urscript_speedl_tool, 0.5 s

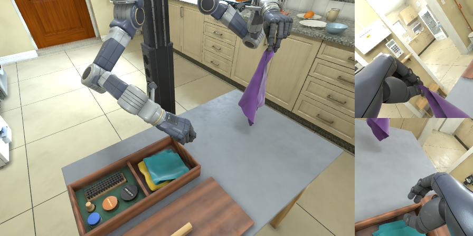R 0 511 493, 10 98 17, 99 -7 -15, 28, tips 15 25 124, 24 68 125, 6 68 125, -10 40 66, -22 39 60. L 320 267 677, 0 85 -53, 0 53 85, 0, tips 15 -44 125, 25 -52 126, 6 -48 126, -10 -43 56, -22 -42 51. Base. Camera 654, -2 65 76, 100 3 0

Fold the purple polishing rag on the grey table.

speedl(in_tool([0.059, 0.082, 0.003, -0.12, 0.45, 0.37]), a=5) # right
rq_move(182) # right
set_thumb([0.000, 0.000, 0.000]) # right
set_index([0.000, 0.000, 0.000]) # right
set_middle([0.000, 0.000, 0.000]) # right
set_ring([0.000, 0.000, 0.000]) # right
set_little([0.000, 0.000, 0.000]) # right
speedl(in_tool([-0.004, 0.003, -0.003, 0.00, 0.22, 0.36]), a=5) # left
rq_move(255) # left
set_thumb([0.000, 0.000, 0.000]) # left
set_index([0.000, 0.000, 0.000]) # left
set_middle([0.000, 0.000, 0.000]) # left
set_ring([0.000, 0.000, 0.000]) # left
set_little([0.000, 0.000, 0.000]) # left
set_base([0.000, 0.000, 0.000])
